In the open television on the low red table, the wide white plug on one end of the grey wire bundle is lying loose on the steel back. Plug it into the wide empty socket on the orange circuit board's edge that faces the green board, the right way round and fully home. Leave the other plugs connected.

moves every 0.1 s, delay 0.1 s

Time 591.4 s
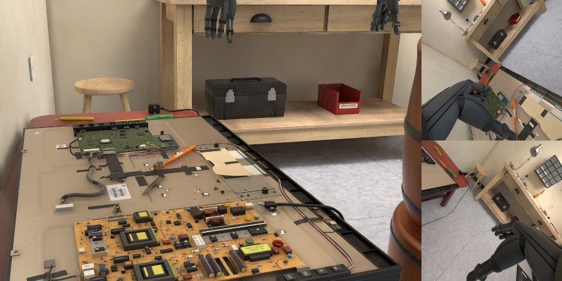C518 R608528558500600499477501597081t513490603i518589604m503590605r489590602e632418494 L509528520500600500523500403080t513510603i518411604m503411605r489410602e543420463

hold
Lm500501500
Li498500500m500516499r500509501
Li496500500m500537488r500536496
Li496500500m501548468r502554473
Li497500500m502537463r502546457
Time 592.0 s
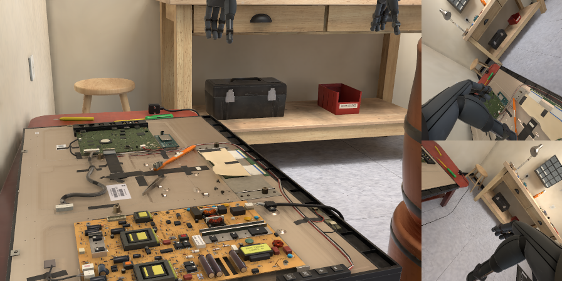C518 R608528558500600499477501597081t513490603i518589604m503590605r489590602e632418494 L509528520500600500523500403079t513510603i516411604m503427604r489421603e543420463

Lm502518471r502523461
Lm501505487
Lm500502494r500501493
Lt500499500i500501500m500500496r500500495
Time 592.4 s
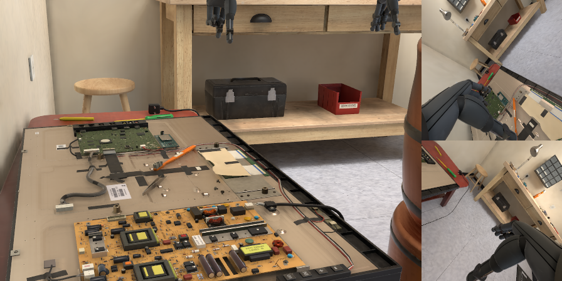C518 R608528558500600499477501597081t513490603i518589604m503590605r489590602e632418494 L509528520500600500523500403060t513510603i513411604m505463566r491467560e543420463

L496503496500497500500t500489501i500511501
L489507490500493500500t500488501i500513501
L481512484500488500500t500485501i500515501
L475516480500484500500t500487500i500513500
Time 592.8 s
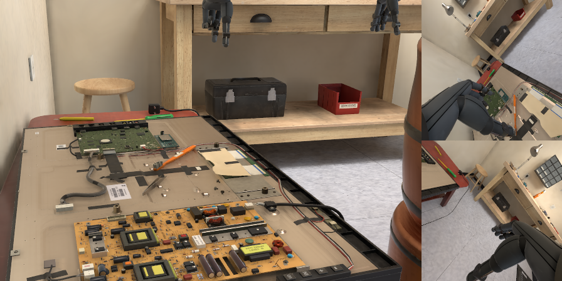C518 R608528559500600499477501597081t513490603i518589604m503590605r489590602e632419494 L507530518500600500528500404048t513502604i513420605m505463563r491467556e541421462

L472518477500482500500t500488500i500506500
L471518476500482501500t500494500i500505500
L471519476500482501500t500499500
L471519476500482500500t500491499i500512499m500500499r500499499
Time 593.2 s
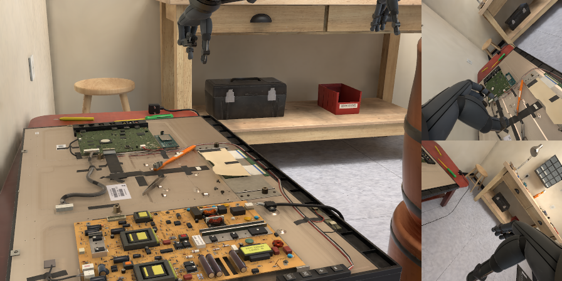C518 R608528558500600499477501597081t513490603i518589604m503590605r489590602e632419494 L493539507500600501554500416028t513489605i513432605m505463563r491467556e536426462

L471518476500482500500t500501500i500501500m500500499r500499500
L471518476500481500500t501487498i501513498m500500498r500499499
L472518476500481501500t500502500i500496500m500500501r500500501
L472519476500482501500m500500501
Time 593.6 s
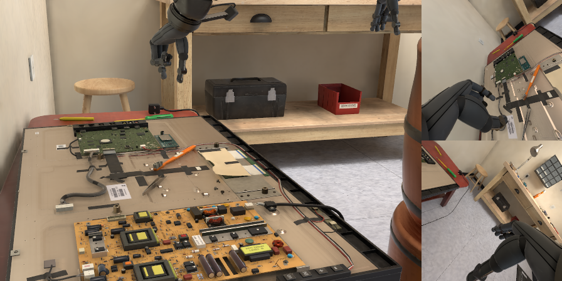C518 R608528558500600499477501597081t513490603i518589604m503590605r489590602e632419494 L481547498501600501575500434018t513483604i514441605m505463561r491466555e531432464

L471519477499482500500
L471520477499481500500
L472520477500481501500
L473521477500482501500
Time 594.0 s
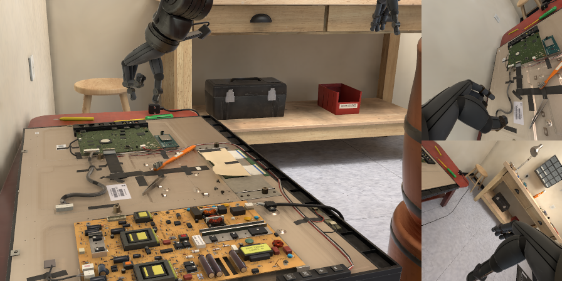C518 R608528558500600499477501597081t513490603i518589604m503590605r489590602e632419494 L468556488501600500590500457025t513486604i513435605m505463562r491466556e526441468

L473522477500482500500
L474523478500482500500
L475524479499482501500
L476527480499482501500
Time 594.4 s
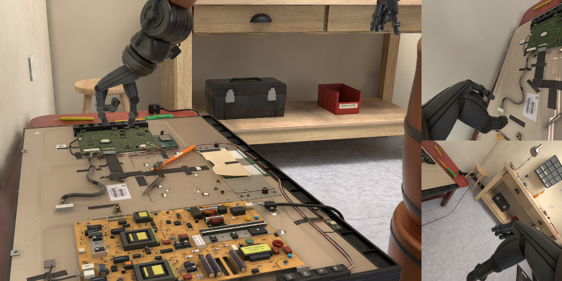C518 R608528558500600499477501597081t513490603i518589604m503590605r489590602e632419494 L457566478501600501598499483025t513487604i513435605m505463562r491466556e521453470

L477529481500482500500
L478531481500481500500
L482528485500483501500
L486524489499486501500
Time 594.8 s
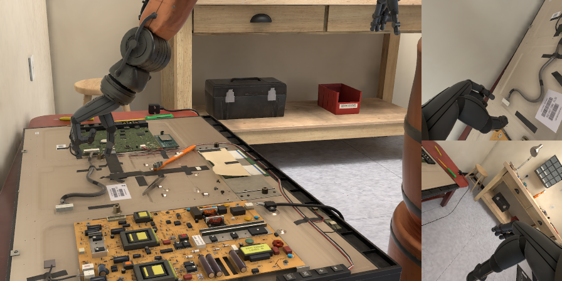C518 R608528558500600499477501597081t513490603i518589604m503590605r489590602e632419494 L447579470501600501599499510025t513487604i513435605m505463562r491466556e518469474

L489518491499490501500
L492513494500493501500
L495508495500495500500
L498505498
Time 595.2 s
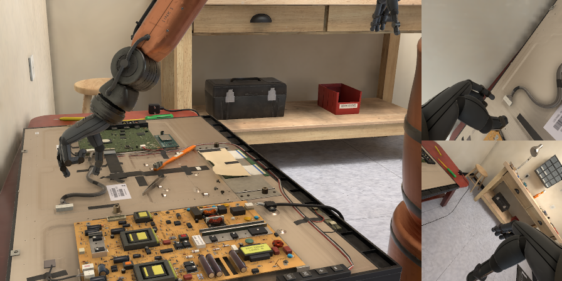C518 R608528559500600499477501597081t513490603i518589604m503590605r489590602e632419494 L442586467500600501597499524025t513487604i513435605m505463562r491466556e518482477

hold
hold
hold
L488511500502497501500
L476522499504495502500
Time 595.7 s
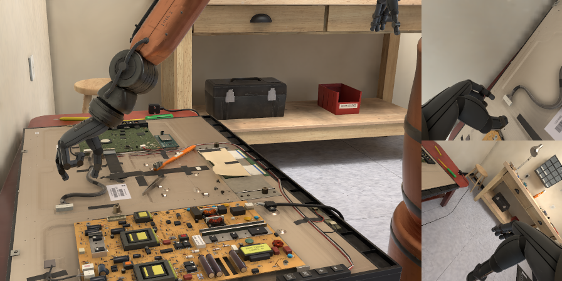C518 R608528559500600499477501597081t513490603i518589604m503590605r489590602e632419494 L442587467501600500597499525025t513487604i513435605m505463562r491466556e518484477

L476525499504495501500
L487519500
R501499500 L497515501501500501500
L499513500
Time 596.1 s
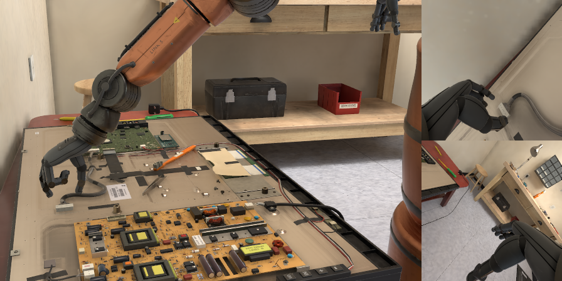C518 R608528558500600499477501597081t513490603i518589604m503590605r489590602e632419494 L434596467500600505595499531025t513487604i513435605m505463562r491466556e519502469

L499512500
L500509499
L501505500
L500503500
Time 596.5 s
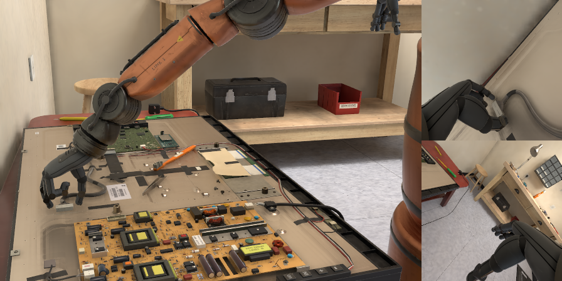C518 R608528558500600499477501597081t513490603i518589604m503590605r489590602e632418494 L434601467499600506595499531025t513487604i513435605m505463562r491466556e521511466

L500502500
hold
hold
Lt500496500i500503500
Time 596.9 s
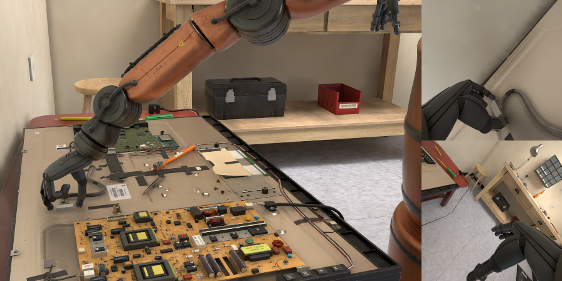C518 R608528559500600499477501597081t513490603i518589604m503590605r489590602e632418494 L434602467499600506595499531025t513487604i513434605m505463562r491466556e522513466

Lt500495500i500504500
hold
Lt500495500i500504500
Li500504500
Lt500496500
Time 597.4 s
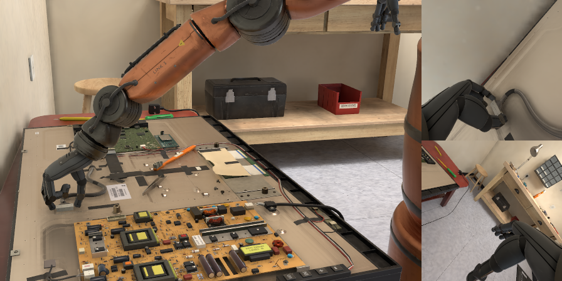C518 R608528559500600499477501597081t513490603i518589604m503590605r489590602e632418494 L434602467499600506595499530020t513483604i513438605m505463562r491466556e522513466

Lt500496500i500499500
Lt500494499i500505499m500500499r500500499
Lt501485497i502514497m500500497r500500497
Lt502478493i503523493
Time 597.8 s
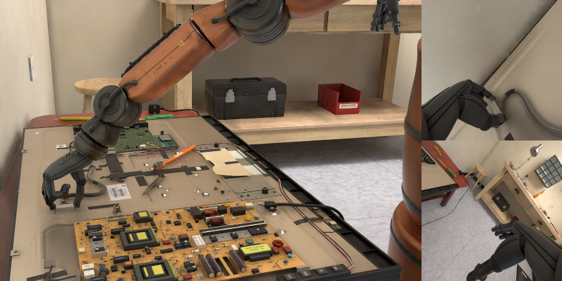C518 R608528559500600499477501597081t513490603i518589604m503590605r489590602e632418494 L434602467499600506595499530018t513481605i513439605m505463562r491466556e522513466

Lm500500497
Lt502477493i502521493m500500497r500500498
Lr500500498
Lm500500497r500500498
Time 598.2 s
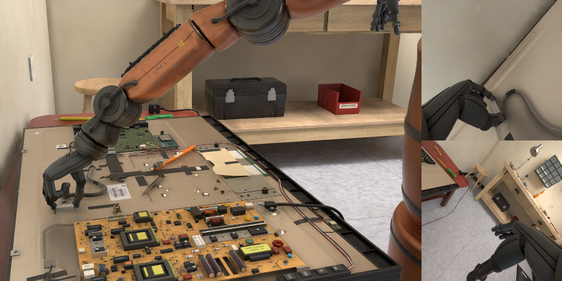C518 R608528559500600499477501597081t513490603i518589604m503590605r489590602e632418494 L434602467499600506595499531015t513480604i514441605m505463559r491466553e522513466

Lr500500498
hold
L500497499m500500498r500499498
L500492499
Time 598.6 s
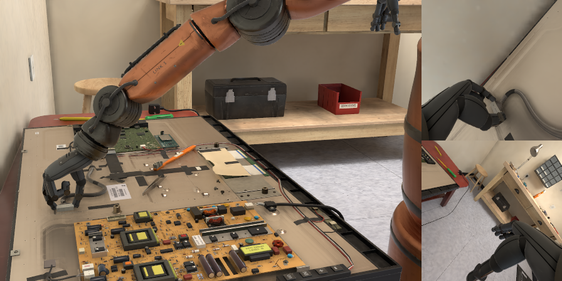C518 R608528559500600499477501597081t513490603i518589604m503590605r489590602e632418494 L434602467499600506595499530015t513480604i513441605m505463556r491466550e522513466

L502486499500500500500
L507482497500500499500m500499498r500499498
L516485494501500498500
L524491491
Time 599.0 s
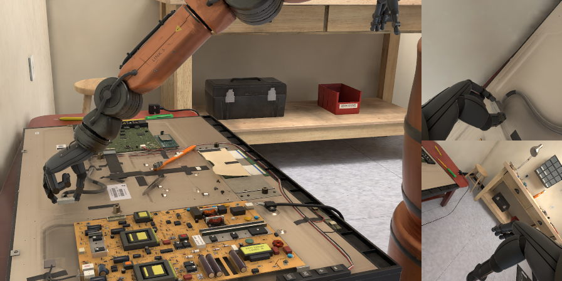C518 R608528559500600499477501597081t513490603i518589604m503590605r489590602e632418494 L435597466499600505595499531015t513480604i513441605m505463554r491465549e519502469

L529496489501500498500
L530498489
L530500488500501498500
L529501488501501498500
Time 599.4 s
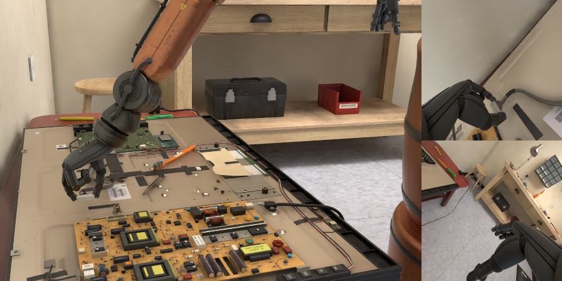C518 R608528559500600499477501597081t513490603i518589604m503590605r489590602e632418494 L445595462501600507595497531015t514480604i513441605m505462553r491464547e517488471

L526501489501500498500
L523502490500500498500
L518504492t499478492
L512505492500500499500
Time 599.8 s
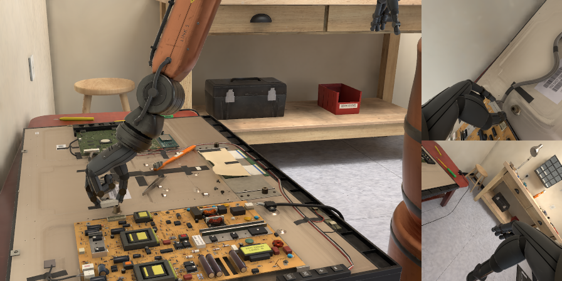C518 R608528558500600499477501597081t513490603i518589604m503590605r489590602e632418494 L456595457504600507595494530015t515480604i513441605m505462553r491464547e516482470

L506505494501500499500
L503504495
L501502496t497478493i503522493
L501501497
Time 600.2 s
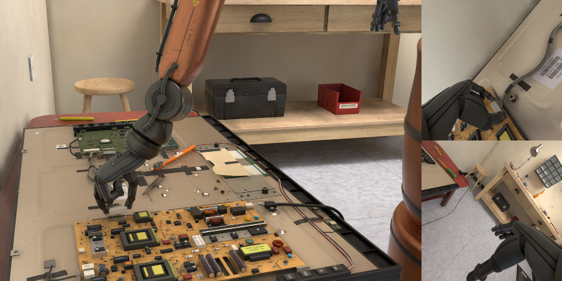C518 R608528559500600499477501597081t513490603i518589604m503590605r489590602e632418494 L461598455505600508595493530015t515479604i513441605m505462553r491464547e516482468

hold
hold
hold
hold
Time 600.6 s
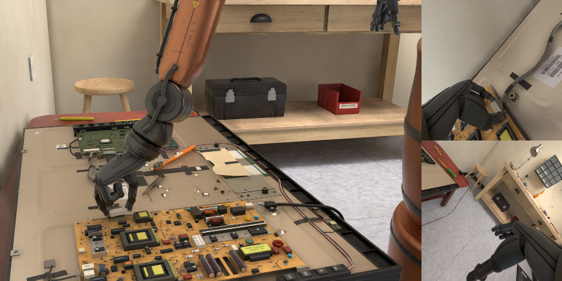C518 R608528559500600499477501597081t513490603i518589604m503590605r489590602e632418494 L461598454505600508595493530015t514479604i512441605m505462553r491464547e516482468

hold
hold
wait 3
Lt497479493
hold
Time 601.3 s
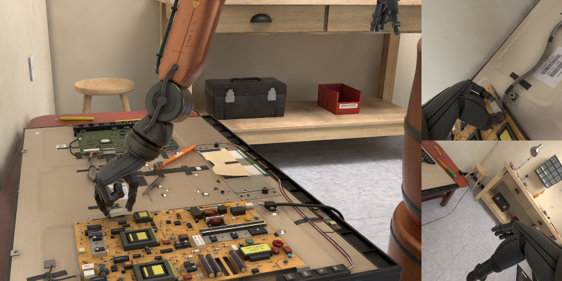C518 R608528559500600499477501597081t513490603i518589604m503590605r489590602e632418494 L461598454505600508595493530015t514479604i512441605m505462553r491464547e516482468

L500501498500503499500
L499502498500507500500
L499502497499507500500
L499502498
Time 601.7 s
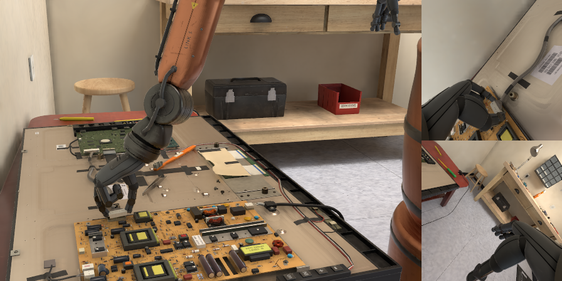C518 R608528559500600499477501597081t513490603i518589604m503590605r489590602e632418494 L461599454505600508597493524015t513479604i512441605m505462553r491464547e515483465

L500502499500501500500
L500501499
L500501500
L499501501
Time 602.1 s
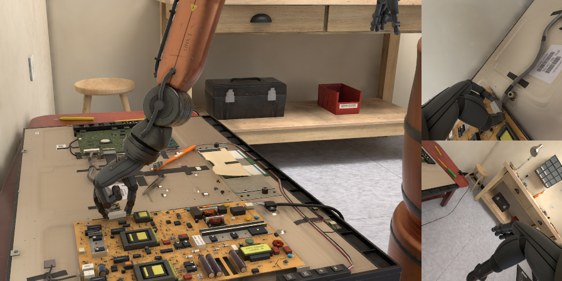C518 R608528559500600499477501597081t513490603i518589604m503590605r489590602e632418494 L461599454505600507597493522015t513479604i512441605m505462553r491464547e515483464

hold
L499501499
Li504523492
L500500498499500501500
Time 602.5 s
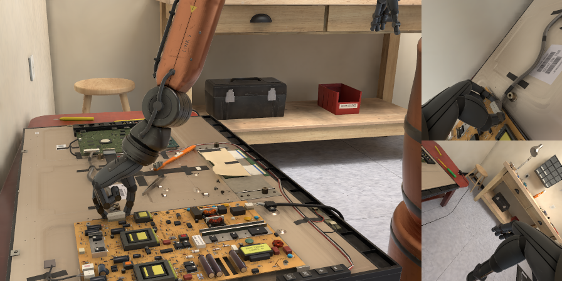C518 R608528559500600499477501597081t513490603i518589604m503590605r489590602e632418494 L460600455506600507597493522015t512479604i512441605m505462553r491464547e515484465

L500500498499500502500e501503507
L501500498499500503500e501503507
L501500498499500503500e501504508
L501501499499501503500
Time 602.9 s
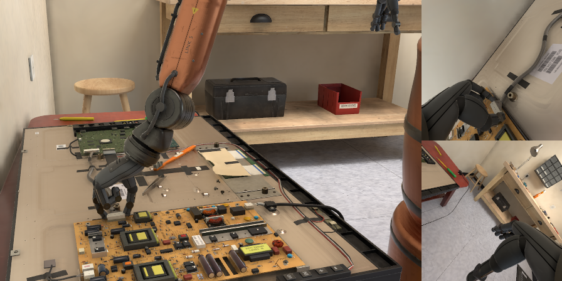C518 R608528559500600499477501597081t513490603i518589604m503590605r489590602e632418494 L460600454503600506597496523015t512479604i512441605m505462553r491464547e516485467

L501501500499501503500
L501501499499500502500
L501501499
L501501499500500501500
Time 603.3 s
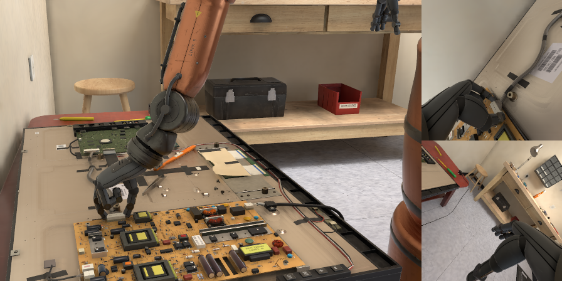C518 R608528559500600499477501597081t513490603i518589604m503590605r489590602e632418494 L460601454499600505598500522015t512479604i512441605m505462553r491464547e516486470

hold
hold
hold
L500500500
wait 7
Lt498483495i503519494
Lt499493499i501507499
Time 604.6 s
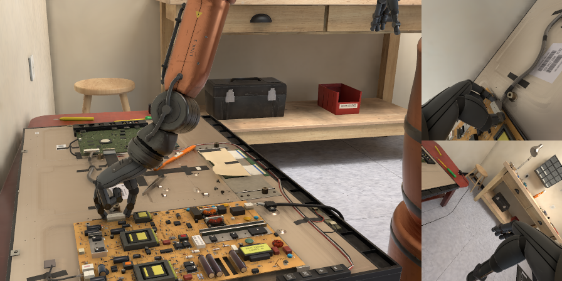C518 R608528559500600499477501597081t513490603i518589604m503590605r489590602e632418494 L460601454498600505597501522015t512479604i512441605m505462553r491464547e516487470

Lt500501500i500499500
Lt500503500i500497500
Lt500504500i500496500
hold
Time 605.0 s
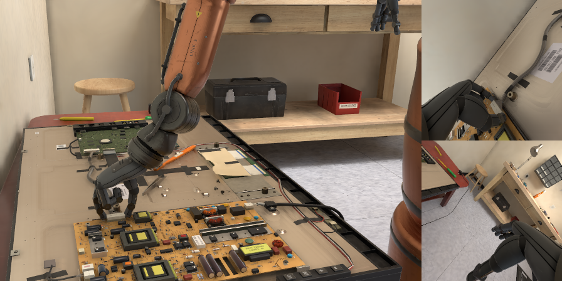C518 R608528559500600499477501597081t513490603i518589604m503590605r489590602e632418494 L460601454498600505597501522019t513482604i512438605m505462553r491464547e516487470

Lt499503500
L500500500i500501500
Lt499503500
L500499499
L500497499t498503500
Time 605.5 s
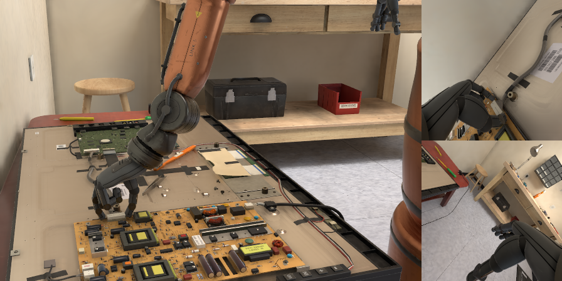C518 R608528559500600499477501597081t513490603i518589604m503590605r489590602e632418494 L460601454498600505598501522020t513483604i512437605m505462553r491464547e516487470

L502493498501500498500t498503500
L504489498501500495500
L510490499502500493500t500502500m500500501r500500501
L514494502503500492500t501500500i500499500m500501504r500501503
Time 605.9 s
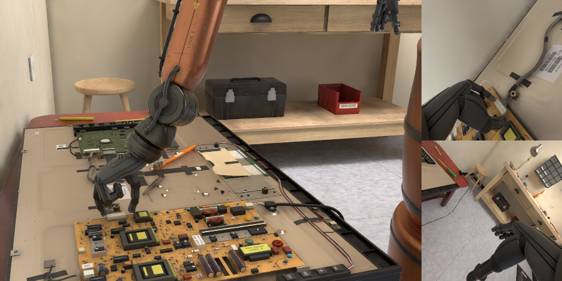C518 R608528559500600499477501597081t513490603i518589604m503590605r489590602e632418494 L461598453502600506597497522023t511485604i512438605m505462553r491464547e516483468

L512499502502500494500m500501506r500501504
L507503501501500496500m500501506r500501505
L504505501i501499500m500500505r500501505
L502505500m500500504
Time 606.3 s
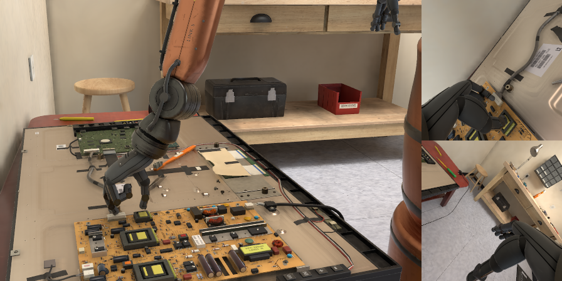C518 R608528559500600499477501597081t513490603i518589604m503590605r489590602e632418494 L466598454511599509597488522023t512486604i512437605m505463559r491465552e515479464

L502505501
hold
L502506501i500499501
hold
hold
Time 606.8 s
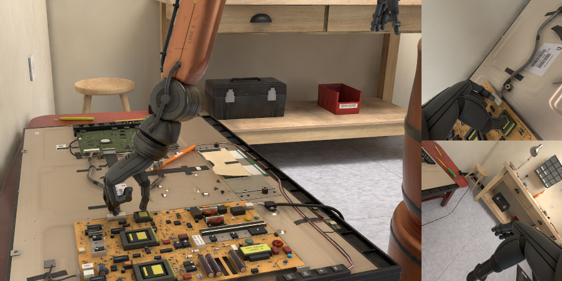C518 R608528558500600499477501597081t513490603i518589604m503590605r489590602e632418494 L466598454510599509597489522022t512486604i513438605m505463562r491466555e515480464

L503495501t500503501i500493501
L504484502i500492501r500500501
L504469502i500495500
L507460503i500499500
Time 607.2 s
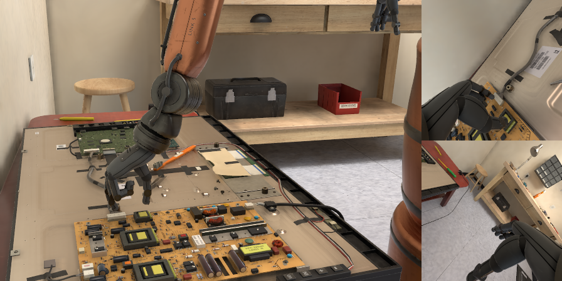C518 R608528559500600499477501597081t513490603i518589604m503590605r489590602e632419494 L467595454511599509597488522027t512488605i512432606m505463562r491466555e515476465

L511458505i500501500
L515459507
L514466506
L511475504
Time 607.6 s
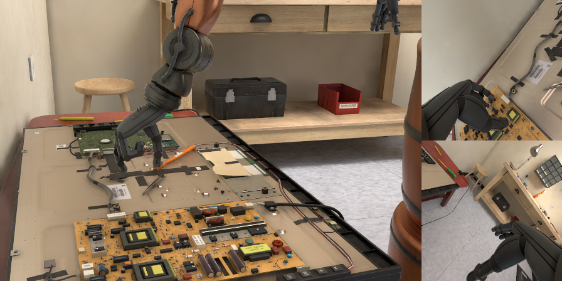C518 R608528559500600499477501597081t513490603i518589604m503590605r489590602e632419494 L471578456511599509597488522029t512489605i512432606m505463562r491466556e518459467

L507486503
hold
hold
hold
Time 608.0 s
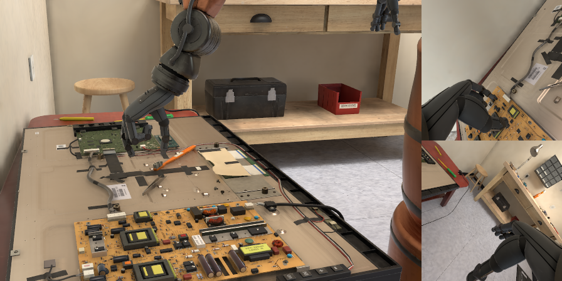C518 R608528559500600499477501597081t513490603i518589604m503590605r489590602e632419494 L475571458511599508597488522028t512489605i512432606m505463562r491466556e521451468

hold
hold
hold
hold
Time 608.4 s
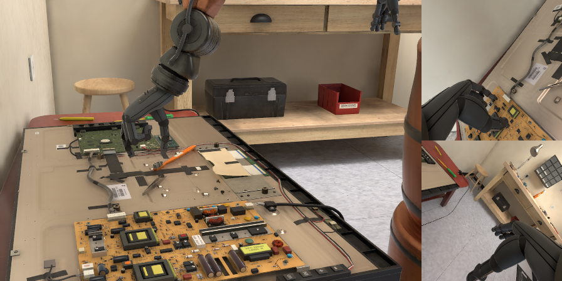C518 R608528558500600499477501597081t513490603i518589604m503590605r489590602e632418494 L475571458511599508597487522028t512489605i512432606m505463562r491466556e521451468

hold
hold
hold
hold
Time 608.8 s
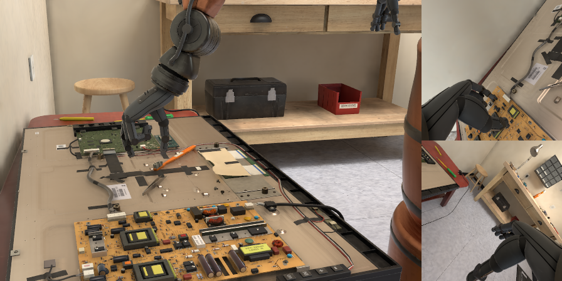C518 R608528558500600499477501597081t513490603i518589604m503590605r489590602e632418494 L475571458511599508597487522028t512489605i512432606m505463562r491466556e521451468

done
